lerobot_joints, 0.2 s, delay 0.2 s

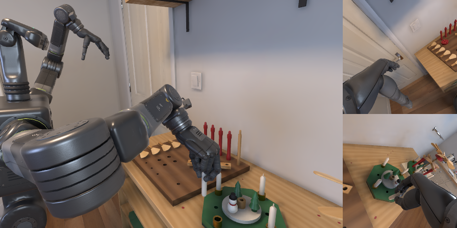R joints 137 72 -123 119 68 -99 100, 423 -417 131, 0 1 -100, 51 -86 -1, 5, tips 15 35 124, 24 55 125, 6 55 125, -10 42 56, -22 42 51. L joints 151 57 -79 95 104 -116 42, 329 304 453, 0 0 -100, -100 0 0, 96, tips 15 12 123, 21 -106 124, 4 -106 125, -13 -107 122, -28 -104 102. Torso joints 249. Base. Camera 113 -785 437, 49 83 -27, 86 -52 -4
{"right_j1.pos": 136.9, "right_j2.pos": 72.3, "right_j3.pos": -122.9, "right_j4.pos": 119.4, "right_j5.pos": 68.3, "right_j6.pos": -98.6, "right_j7.pos": 99.8, "right_grip.pos": 5, "right_thumb_x.pos": 14.8, "right_thumb_y.pos": 34.9, "right_thumb_z.pos": 124.1, "right_index_x.pos": 23.9, "right_index_y.pos": 55.2, "right_index_z.pos": 125.3, "right_middle_x.pos": 6.0, "right_middle_y.pos": 54.8, "right_middle_z.pos": 124.8, "right_ring_x.pos": -9.9, "right_ring_y.pos": 42.0, "right_ring_z.pos": 56.0, "right_little_x.pos": -21.9, "right_little_y.pos": 42.0, "right_little_z.pos": 50.7, "left_j1.pos": 151.2, "left_j2.pos": 57.0, "left_j3.pos": -79.2, "left_j4.pos": 94.9, "left_j5.pos": 104.4, "left_j6.pos": -115.8, "left_j7.pos": 42.5, "left_grip.pos": 100, "left_thumb_x.pos": 15.0, "left_thumb_y.pos": 12.0, "left_thumb_z.pos": 123.1, "left_index_x.pos": 21.1, "left_index_y.pos": -105.7, "left_index_z.pos": 124.2, "left_middle_x.pos": 4.0, "left_middle_y.pos": -106.2, "left_middle_z.pos": 125.3, "left_ring_x.pos": -12.5, "left_ring_y.pos": -106.9, "left_ring_z.pos": 121.5, "left_little_x.pos": -28.1, "left_little_y.pos": -104.4, "left_little_z.pos": 102.2, "t1.pos": 249.1, "forward.pos": 0.0, "left.pos": 0.0, "turn_left.pos": 0.0}

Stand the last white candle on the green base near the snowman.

{"right_j1.pos": 138.0, "right_j2.pos": 82.5, "right_j3.pos": -121.8, "right_j4.pos": 116.6, "right_j5.pos": 62.6, "right_j6.pos": -98.5, "right_j7.pos": 87.4, "right_grip.pos": 0, "right_thumb_x.pos": 15.8, "right_thumb_y.pos": 46.0, "right_thumb_z.pos": 120.5, "right_index_x.pos": 22.5, "right_index_y.pos": 48.8, "right_index_z.pos": 123.2, "right_middle_x.pos": 5.6, "right_middle_y.pos": 49.9, "right_middle_z.pos": 122.4, "right_ring_x.pos": -10.4, "right_ring_y.pos": 41.5, "right_ring_z.pos": 56.7, "right_little_x.pos": -21.4, "right_little_y.pos": 41.6, "right_little_z.pos": 50.9, "left_j1.pos": 151.1, "left_j2.pos": 57.1, "left_j3.pos": -79.3, "left_j4.pos": 95.0, "left_j5.pos": 104.4, "left_j6.pos": -115.7, "left_j7.pos": 42.4, "left_grip.pos": 100, "left_thumb_x.pos": 15.0, "left_thumb_y.pos": 12.0, "left_thumb_z.pos": 123.1, "left_index_x.pos": 21.1, "left_index_y.pos": -105.6, "left_index_z.pos": 124.2, "left_middle_x.pos": 4.0, "left_middle_y.pos": -106.2, "left_middle_z.pos": 125.3, "left_ring_x.pos": -12.5, "left_ring_y.pos": -106.9, "left_ring_z.pos": 121.5, "left_little_x.pos": -28.1, "left_little_y.pos": -104.4, "left_little_z.pos": 102.2, "t1.pos": 249.3, "forward.pos": 0.0, "left.pos": 0.0, "turn_left.pos": 0.0}
